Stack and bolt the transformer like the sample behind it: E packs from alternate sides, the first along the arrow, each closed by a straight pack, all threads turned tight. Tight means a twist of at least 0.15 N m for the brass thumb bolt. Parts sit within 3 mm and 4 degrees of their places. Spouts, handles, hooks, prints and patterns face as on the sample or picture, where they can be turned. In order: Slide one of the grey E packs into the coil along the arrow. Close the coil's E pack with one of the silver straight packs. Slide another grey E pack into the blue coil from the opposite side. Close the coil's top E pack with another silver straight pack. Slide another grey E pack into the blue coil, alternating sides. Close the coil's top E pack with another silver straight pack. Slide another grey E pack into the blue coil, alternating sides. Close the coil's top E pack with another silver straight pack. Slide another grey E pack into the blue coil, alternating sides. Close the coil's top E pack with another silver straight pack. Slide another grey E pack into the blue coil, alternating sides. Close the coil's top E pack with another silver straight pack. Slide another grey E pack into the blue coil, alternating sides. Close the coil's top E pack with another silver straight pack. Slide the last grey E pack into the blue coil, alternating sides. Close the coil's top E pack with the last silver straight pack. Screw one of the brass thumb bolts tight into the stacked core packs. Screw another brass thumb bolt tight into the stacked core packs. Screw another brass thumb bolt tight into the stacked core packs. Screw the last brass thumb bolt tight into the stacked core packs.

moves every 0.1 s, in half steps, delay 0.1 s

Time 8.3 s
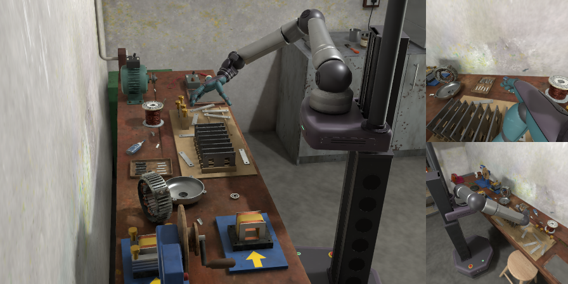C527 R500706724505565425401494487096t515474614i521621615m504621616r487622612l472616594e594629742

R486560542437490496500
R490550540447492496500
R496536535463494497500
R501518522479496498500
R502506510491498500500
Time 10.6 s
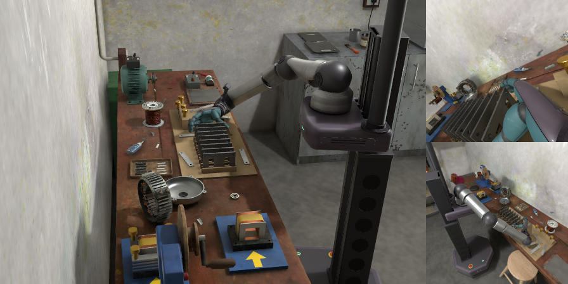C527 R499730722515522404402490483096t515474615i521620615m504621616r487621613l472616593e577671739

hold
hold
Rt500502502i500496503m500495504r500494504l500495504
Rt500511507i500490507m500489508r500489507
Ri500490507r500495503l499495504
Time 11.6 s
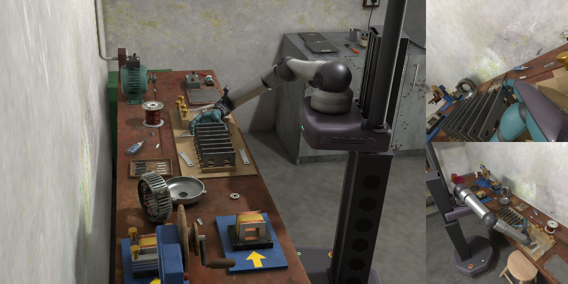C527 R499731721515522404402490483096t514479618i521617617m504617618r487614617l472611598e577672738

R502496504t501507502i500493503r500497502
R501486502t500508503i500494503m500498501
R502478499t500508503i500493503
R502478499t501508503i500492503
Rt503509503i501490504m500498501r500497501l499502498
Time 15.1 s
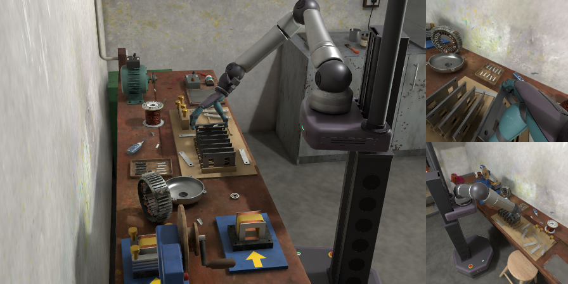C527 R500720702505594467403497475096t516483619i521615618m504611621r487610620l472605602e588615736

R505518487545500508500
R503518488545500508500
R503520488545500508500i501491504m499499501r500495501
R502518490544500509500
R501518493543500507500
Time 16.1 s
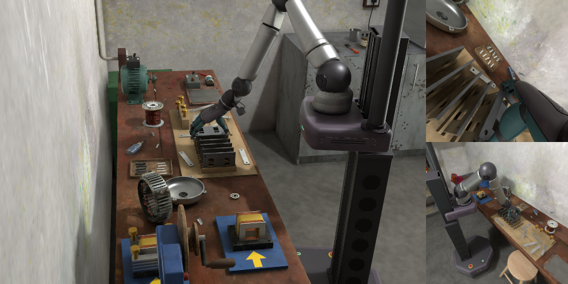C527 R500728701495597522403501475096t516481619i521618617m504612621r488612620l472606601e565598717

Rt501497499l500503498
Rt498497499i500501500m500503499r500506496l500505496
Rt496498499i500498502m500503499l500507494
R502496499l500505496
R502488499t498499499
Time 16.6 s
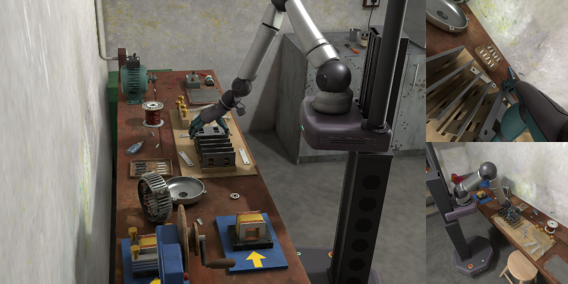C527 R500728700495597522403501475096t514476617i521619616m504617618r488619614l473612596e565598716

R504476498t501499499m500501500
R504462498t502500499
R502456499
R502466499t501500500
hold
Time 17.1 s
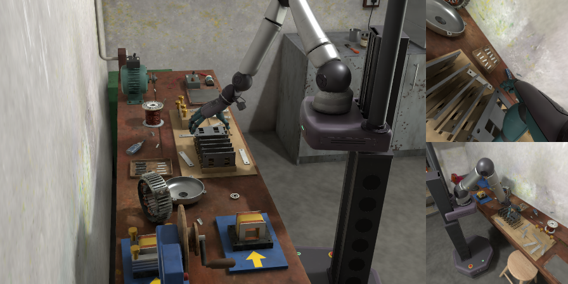C527 R500721700495597522403501475096t515476616i521618617m504619618r488619614l472615594e567593713

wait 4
R503498501
hold
R501498502
hold
hold
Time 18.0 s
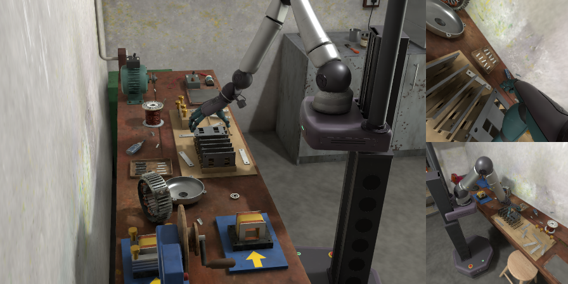C527 R500720701495597522403501475096t515475616i521618617m504619618r488619614l472615594e569591712

hold
Rm500499500
Rt500503502i498497502m500483503r500491503l500499501
Rt503507505i496492505m500447492r500457502l501480511
Rt501510506i495490506m502433470r501428478l504444507
Rt499509505i496491505m503449456r502437453l507429479
Rt498506503m502478470r502468456l505450457
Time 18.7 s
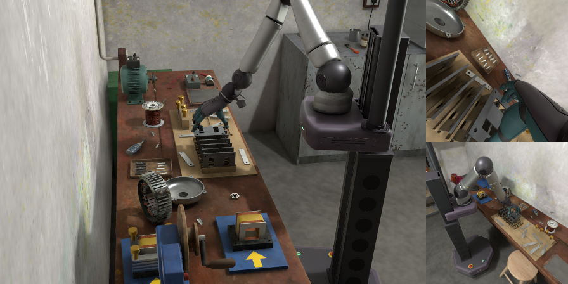C527 R500720701495597522403501475092t517481620i517611621m504566609r488572614l474589606e569591712

Rm501495488r501493475l503481464
Rm500499494r501499494l500498484
Rr500500498l501500496
Rr500500498l501500498
Rl501500498
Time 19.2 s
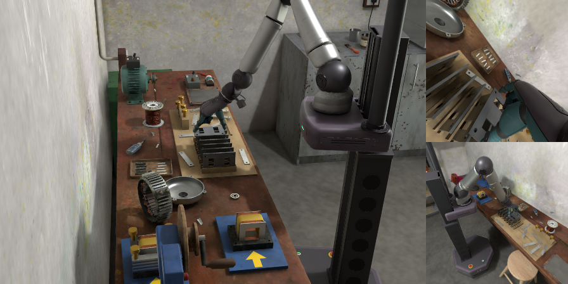C527 R500720701495597522403501475072t515488623i515606624m506544575r490540569l479539563e569591712

Rr500500498l500500498
R502500499500498500500t500507502i500490502l500500498
R502500499497484499500t500514501i500483499
R503498501495468498500t500514501i500484497
R504496505492446497500i500487488
R503496507489426494500i501488484
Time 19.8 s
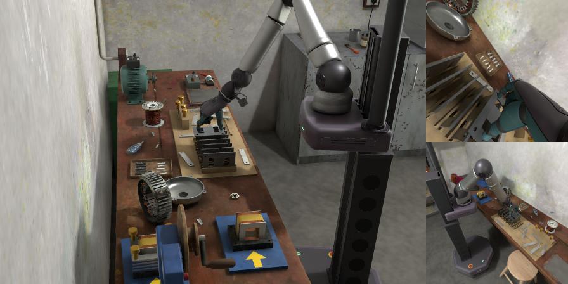C527 R500720700494598520407502463049t515502627i515587622m506544574r490540567l479539560e571593716

R502496510488416492500t500501497e580602598
R501496513490412492500t500506493
R502494508491410491500t501511485i500499499
R500496504491410489500t501511484
R501496502492412488500t500506494i500498500r500500499l500500499
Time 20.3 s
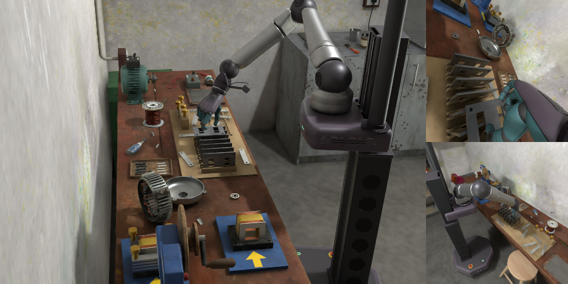C527 R500720702491599507449502414032t516513614i516577607m506544574r490540567l479539560e585613734

R501498502495412485500t499500504i501496499m500500498r500500498l500501498
R500496500498412486500t500501497i500501500m500499500r500501500l500500499
R500496500500410485500t499500498i500499500m500499500
R500496500501410484500t500501495i499502501m500500501r500500501l500500501
R500498500504410485500t499499501i500499500
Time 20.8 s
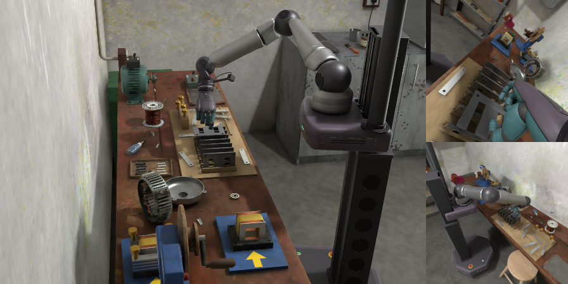C527 R500719703499600501516501401027t516517609i516575607m506543574r490541566l479539559e572625735

R500498500507412486500t500503500i501496499m500500498r500500497l500501498
R501498497509412487500t501501498i500501500m500501500r500500499l501500500
R501496497510412489500m500500501r500500501e423506452
R501496497512410488500m500500501l500500501
R501496497513410490500r500500501
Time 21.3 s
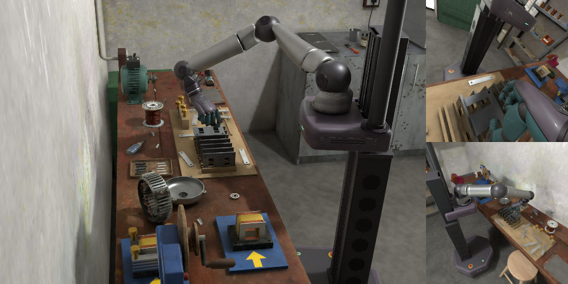C527 R500719703506600508575501434027t517518607i516576608m506544574r490540566l479539559e553629726

R502496499515410493500
R504496498515412495500e466478460
R504496500514414498500
R504496498513426499500
R502496499511444499500
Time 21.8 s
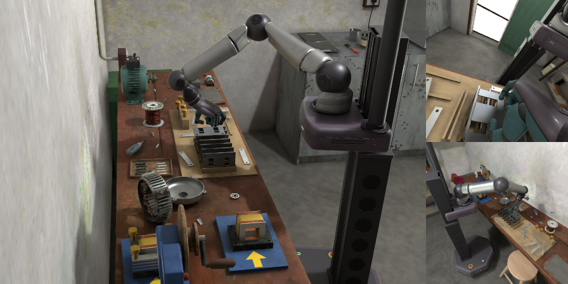C527 R500719704500598521600501497027t517518606i516576608m506543574r490540566l478539559e543625717

R502498499506468499500
hold
hold
hold
R501518497
R500536496
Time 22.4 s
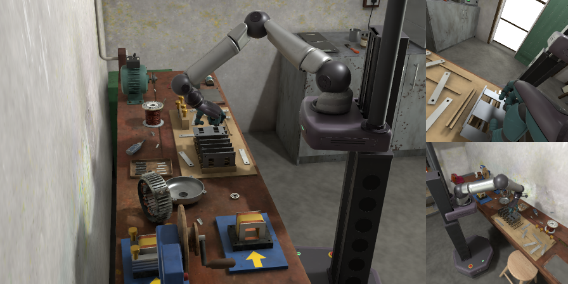C527 R499719704496597524599500516027t517518606i516576608m506543574r490540566l478539559e542622714

R500544496
R501538497501500502500e490530502
R502526499
R504516498
R502508499
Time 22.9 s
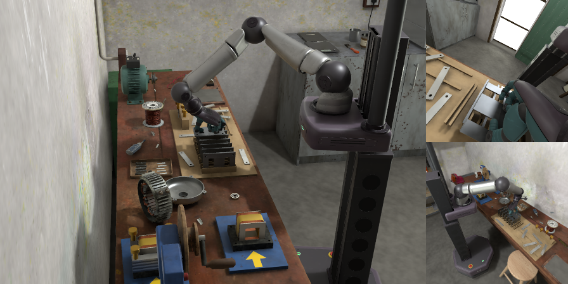C527 R499726703495597524599501516027t517518606i516576608m506543574r490540566l478539559e540627714

R502506499
hold
Rt499499500
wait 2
R503506501
Rt500505500i500496500
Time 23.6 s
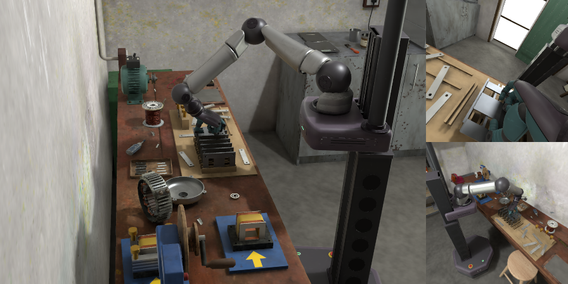C527 R499727703495597524599501516027t516517606i516576607m506543574r490540566l478539559e540627714

hold
Ri500495500
R503506501i501496500
Rt500503500i501496500
Rt499498500i500498500
Rt499502499i500497499m500500499r500500499
Rm500500498r500500498l501500499
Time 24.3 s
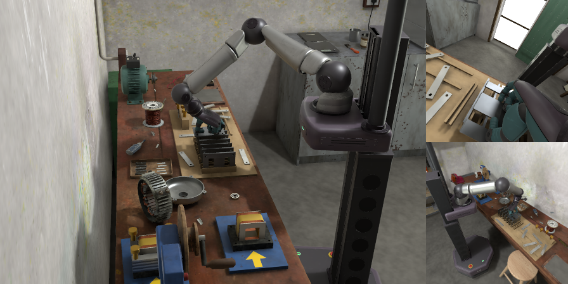C527 R499727703495597524599501516022t517520606i517571607m506543574r490540566l478539559e540628714

Rt500504500m500500497r500500497l501500498
Rt500504499i501495499
hold
R503502501t500505499i501493499m500500498r500501498l500500498
R503500501
R503494501t500507498i501492498
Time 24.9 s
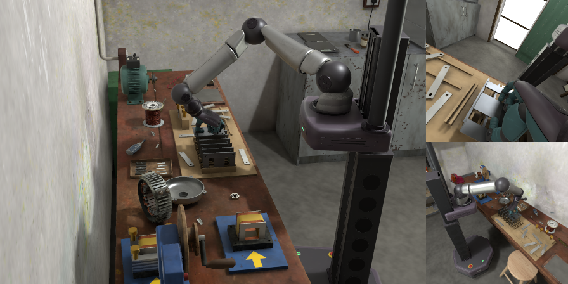C527 R499727703495597524599501516021t517521606i517571607m506543570r490541562l479540556e540628714

R503490501
Rt500509498i501490497m500500499r500500499l500501499
R504490498t500510497i501490496m500501498r500500498
Rt501511497i502489496l500501498
R502496499t501512496i502488495m500500498r500501498
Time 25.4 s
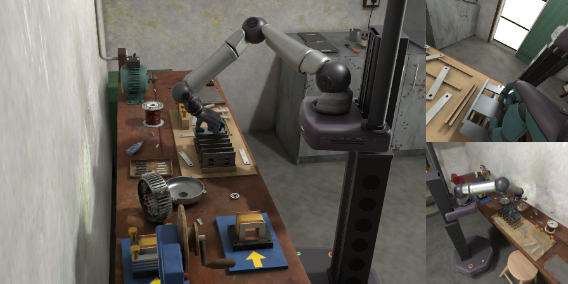C527 R499726703495597524599501516021t517521607i517571608m506544568r490541560l478540555e540627714

hold
Rt501513495i502487494m500500498
R502490499t501514495l500500499
R502478499i503486494r499500499
R502454499t501515495m500500499r499501498
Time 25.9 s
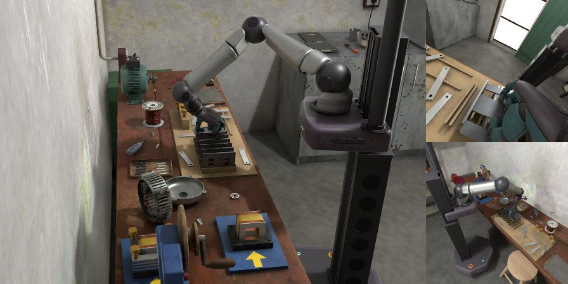C527 R499725703495597524599501516021t517521607i517571608m506544566r490542559l478541553e540626714

R504434494t501516494i502485493m500500498l500501499
R507428472t501517494i502484493e513460494
R514436443i502484492
R519458417t501518493i503483492
R521480402t501519493
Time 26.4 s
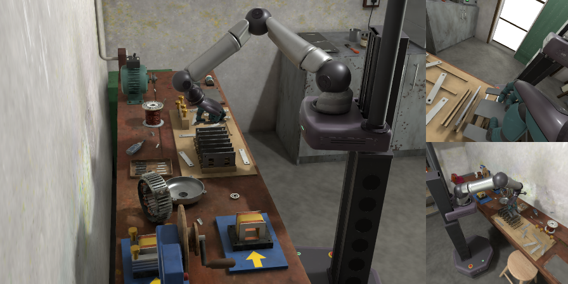C527 R501713697495597524599501516021t517521608i517570608m506544564r490543557l478542552e543619713

R524494394t501519492i503482491e472500469
R524498394
R526498393t502521491i504481490
R525498392
R525498392
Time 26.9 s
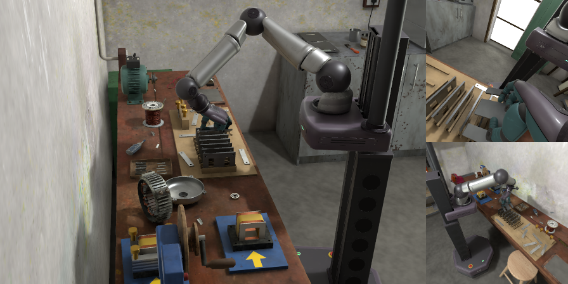C527 R506712674495597525599501516021t517521608i517570608m506544564r490543557l478542552e537617705

R525498392e466512454
R524496394
R524496394t502522491i503480490m500501499r500500499l500500499
R524496394
R526498393
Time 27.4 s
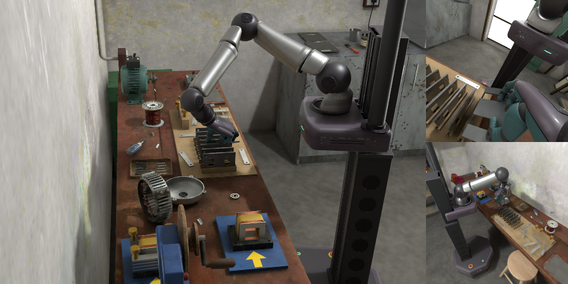C527 R511712650495597525599501516021t517521608i519570609m506545563r490543557l478542552e530619694

R524498394e466520436
R524498394
R524498394
R526496393
R526496393
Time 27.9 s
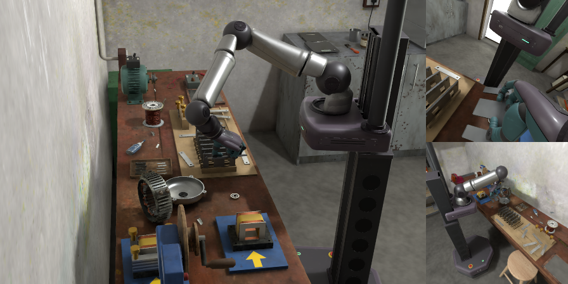C527 R516712626495597525599501516021t517521608i520570609m506545563r490543556l478542551e523622679

R524498394
R524498394e481526421
R525498396
R525496396
R525496396
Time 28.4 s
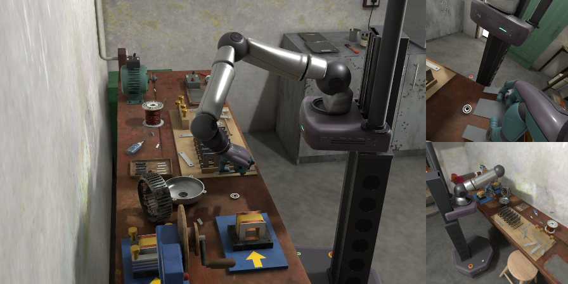C527 R522712602495597525599501516021t517521608i520570609m506545563r490543556l478542551e518626661

R524496394
R526496393
R525496396t503522491r500501499
R525498396e513532408
R525498396497500499500
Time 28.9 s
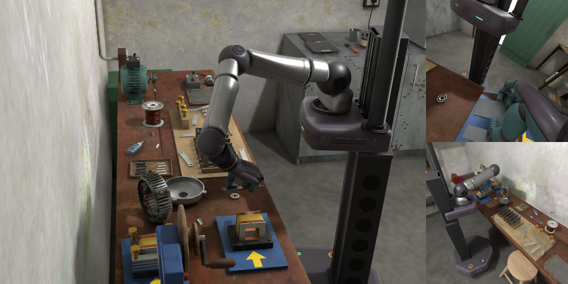C527 R527712578495597525599501516021t518521608i520570609m506545563r490543556l478542551e519631640

R524496394
R525496396
R527496395
R525498396
R524502399
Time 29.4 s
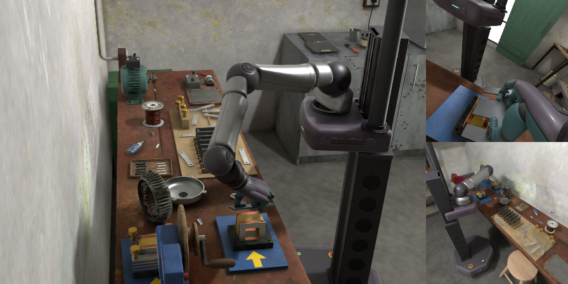C527 R532712554496597524599500516021t518521608i520570609m506545563r490543556l478542551e525638619

R520528418
R515556442t503522491i500479489
R509578472
R505580491
R503564501
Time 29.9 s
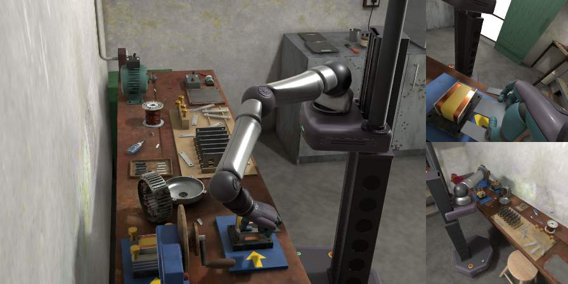C527 R536722539496597524599500516022t520521608i517570609m506545563r490543556l478542551e536648600

R501542502
R501520502
hold
hold
hold
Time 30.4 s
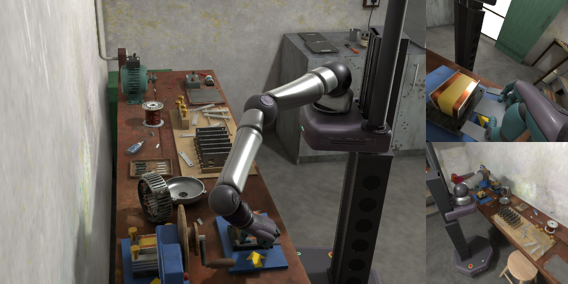C527 R535730539496597524599500516022t520521608i517570609m506545563r490543556l478542551e538654598

hold
hold
R503496503
R504494505
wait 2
Rt500522490i504480489
R501496502
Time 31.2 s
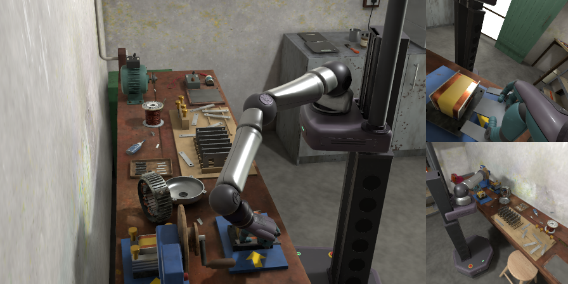C527 R536730539496597524599500516022t520521608i517570609m506545563r490543556l478542551e537654599

hold
R500500509
R498504519
R497506521e486506517
R499508516
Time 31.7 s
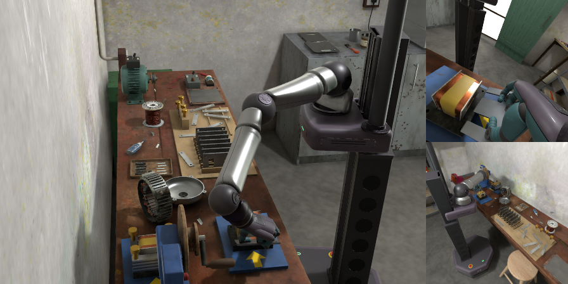C527 R535731541496597524599500516022t519521608i517570609m506545563r490543556l478542551e536654600

R503514505
R504520498
R504526494
R504528494
R503526497
